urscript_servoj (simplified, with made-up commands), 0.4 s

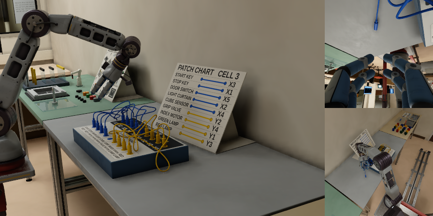R joints 20 23 91 13 104 103, 725 -87 160, -50 42 -76, -58 -81 -7, 18, tips 19 -17 146, 18 17 147, -18 16 146, -18 -17 146. Torso joints 195. Base. Camera 219 -1824 510, 41 88 -23, 90 -43 -6
servoj([0.3476, 0.4092, 1.5844, 0.2351, 1.8209, 1.7893])
rq_move(219)
set_thumb([0.019, -0.017, 0.146])
set_index([0.018, 0.017, 0.147])
set_middle([-0.018, 0.016, 0.146])
set_ring([-0.018, -0.017, 0.146])
set_torso([0.195])
set_base([0.000, 0.000, 0.0000])

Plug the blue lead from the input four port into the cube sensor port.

servoj([0.3527, 0.5777, 1.6180, 0.3277, 1.8401, 1.9048])
rq_move(218)
set_thumb([0.019, -0.018, 0.147])
set_index([0.018, 0.018, 0.147])
set_middle([-0.018, 0.017, 0.146])
